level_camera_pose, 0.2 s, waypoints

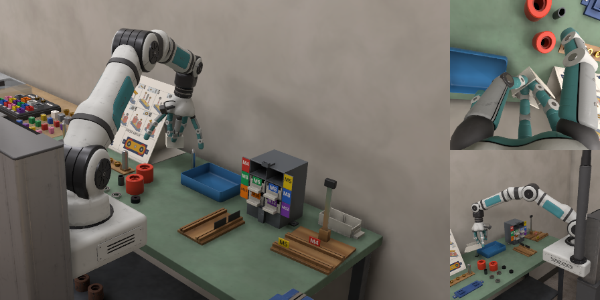R -139 700 1770, -18 98 -2, -9 0 100, 0, tips 0 -5 145, 89 -29 145, 6 7 148, -6 7 147, -90 -29 145. Base. Camera 852, 2 38 92, 100 -4 0
R465675692482598498491500600000t500500500i500500500m500500500r500500500l500500500 B500500500

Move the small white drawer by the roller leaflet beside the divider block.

R469674685483598494466500594013t500518488m484480482r515482483
